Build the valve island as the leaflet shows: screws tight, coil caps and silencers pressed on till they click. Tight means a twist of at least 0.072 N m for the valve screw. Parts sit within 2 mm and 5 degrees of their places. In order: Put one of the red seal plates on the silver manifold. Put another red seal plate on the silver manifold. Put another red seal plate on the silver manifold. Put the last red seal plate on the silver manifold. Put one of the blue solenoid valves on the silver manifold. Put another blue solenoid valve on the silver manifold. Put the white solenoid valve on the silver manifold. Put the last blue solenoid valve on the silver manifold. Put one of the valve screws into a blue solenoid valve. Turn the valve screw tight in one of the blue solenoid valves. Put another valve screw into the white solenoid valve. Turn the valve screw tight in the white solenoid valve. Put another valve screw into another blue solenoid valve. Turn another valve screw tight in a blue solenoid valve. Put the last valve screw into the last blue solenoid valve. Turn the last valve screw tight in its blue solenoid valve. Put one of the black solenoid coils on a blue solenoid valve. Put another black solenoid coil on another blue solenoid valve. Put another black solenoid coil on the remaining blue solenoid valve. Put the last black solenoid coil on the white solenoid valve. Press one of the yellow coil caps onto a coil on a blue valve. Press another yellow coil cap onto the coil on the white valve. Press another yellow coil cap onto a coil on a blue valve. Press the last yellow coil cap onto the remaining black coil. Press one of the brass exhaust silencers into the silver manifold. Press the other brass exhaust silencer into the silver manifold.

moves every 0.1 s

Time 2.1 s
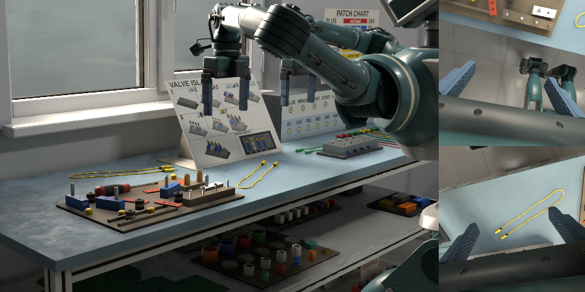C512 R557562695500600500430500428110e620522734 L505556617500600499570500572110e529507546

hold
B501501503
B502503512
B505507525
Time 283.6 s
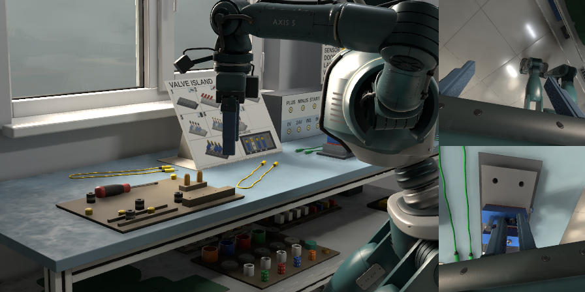C512 R626599801502600501595499469017e636542726 L507556519501600500508500600110e570506480

R500500500499443500500
R500500500500443500500e500500501
R500500500500443500500
R501500500500443500500
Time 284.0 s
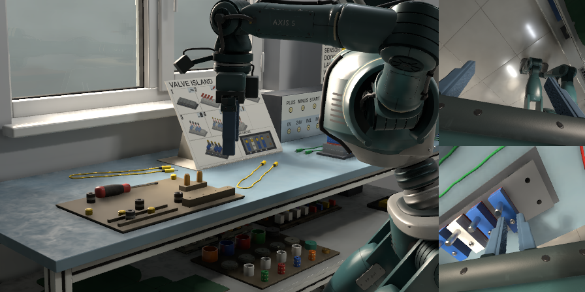C512 R627599801501600501584498554017e636542726 L507556519501600500508500600110e570506480

R500500500500444500500e500503500
R500500500500443499500
R500500500499443499500
R500500500499444500500
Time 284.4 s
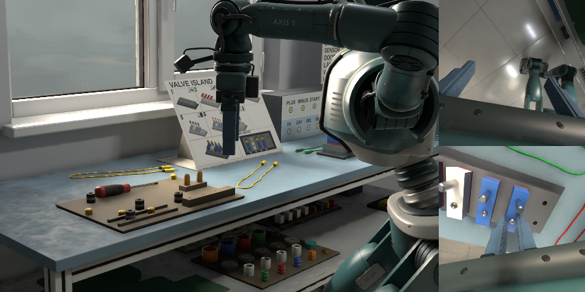C512 R627599801502600501524498597017e636542726 L507556519501600500508500600110e570506480

R499500500499444500500e499503500
R500500500500443500500
R500500500500443500500
R501500500500443500500
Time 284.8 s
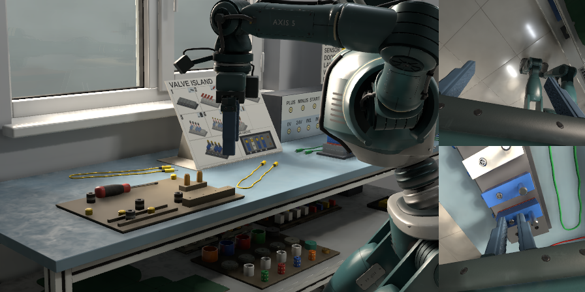C512 R626599801501600501441500581017e636542726 L507556519501600500508500600110e570506480

R500500500499452500483
R500500500500492500500e500501500
R499500500500534500500
R500500500500554500500e499502501
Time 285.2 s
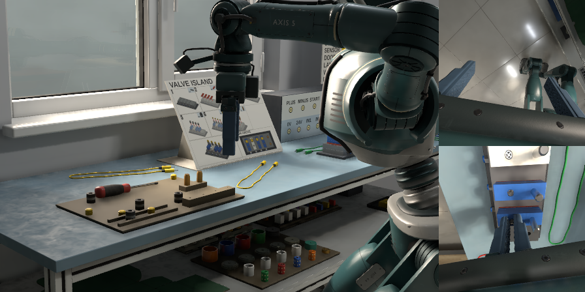C512 R627599801501600501423500563008e636542726 L507556519501600500508500600110e570506480

R500500500500557500500
R500500500501556500500
R500500500501557500500e501501499
R500500500501557500500
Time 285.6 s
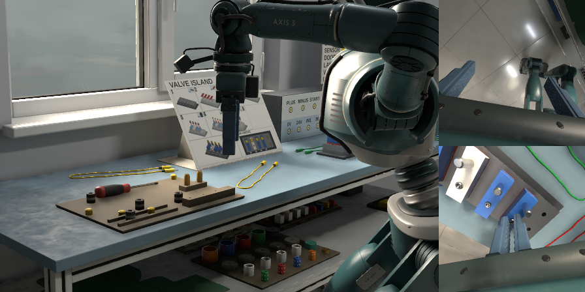C512 R627599801502600501499499600008e636542726 L507556519501600500508500600110e570506480

R500500500500556501500
R500500500500556501500e499501501
R500500500501557500500
R500500499501557500500
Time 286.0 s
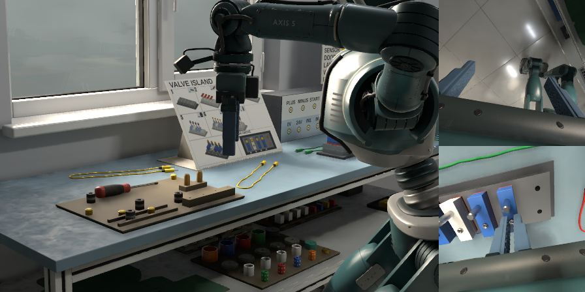C512 R627599801501600501576498565008e636542726 L507556519501600500508500600110e570507480

R500500499500557500500e500500500
R500500499500557500500
R499500499500556500500e500502499
R499500499500557500500
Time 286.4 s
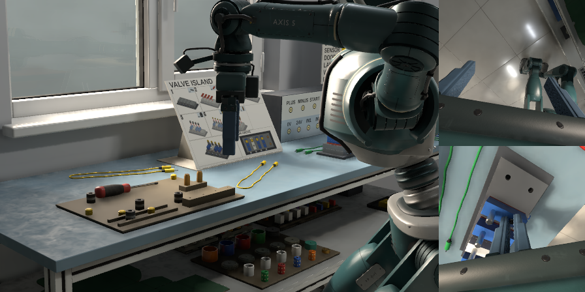C512 R627599801502600502599498484008e636542726 L507556519501600500508500600110e570506480

R499500499500557501500
R499500499500556501500e500501499
R499500499500557501500
R499500499500557501500
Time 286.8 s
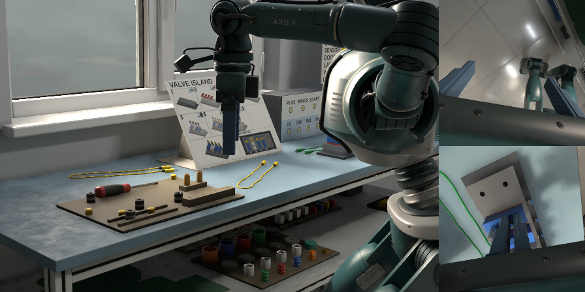C512 R627599801502600501551500414008e636542726 L507556519501600500508500600110e570506480

R499500500500557501500e499502500
R499500500500557500500
R499500500500557500500
R499500500500557501500e500501499
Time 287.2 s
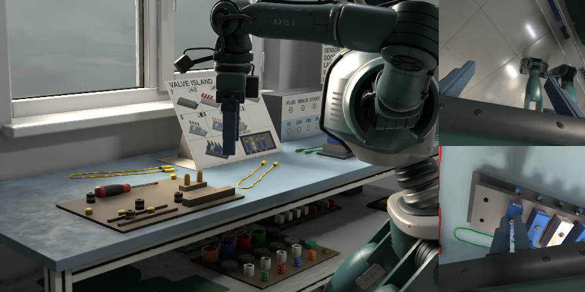C512 R627599801502600501466501406008e636542726 L507556519501600500508500600110e570506480

R499500500501553501500
R499499500501532500500
R499499500500511500500
hold
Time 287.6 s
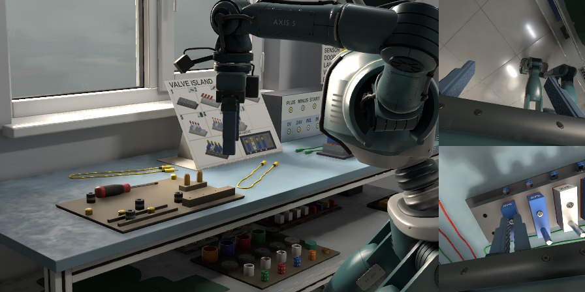C512 R627599801502600501424502435008e636542726 L507556519501600500508500600110e570507480

hold
R499499500500475500510
R499499500500451500509e500503499
R499499500499444500500
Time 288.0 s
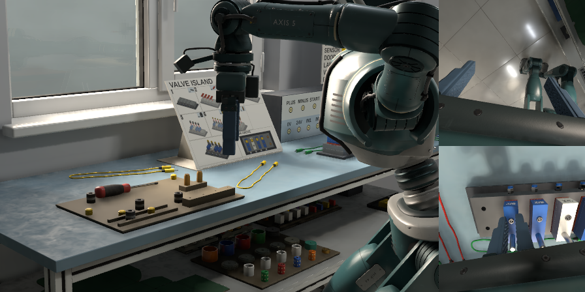C512 R626599801502600501453502412017e636542726 L507556519501600500508500600110e570506480

R501501500499443500500
R501501500500443500500
R501500499500443500500e502500499
R501500500500443500500
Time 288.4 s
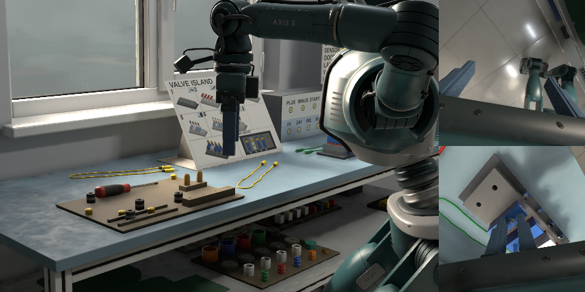C512 R626599801501600501538500407017e636542726 L507557519501600500508500600110e570506480

R500500500500444499500
R500500500500443499500e500503500
R500500500499443500500
R500500500499444500500
